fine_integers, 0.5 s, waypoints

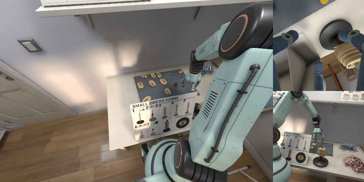R 349 -289 172, -21 -17 -96, -79 -55 27, 79, tips 0 -48 147, 41 23 147, -41 24 147. Base. Camera 42 194 725, 55 -13 -82, -22 -97 0
34860,-28865,17226,25629,-13371,-1606,7907,0,-4781,14680,4106,2335,14667,-4129,2362,14667,0,0,0

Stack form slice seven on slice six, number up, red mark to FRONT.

44117,-20071,13768,29418,-4570,-201,8170,0,-4896,14598,4264,2384,14683,-4285,2408,14683,1,-15,-1
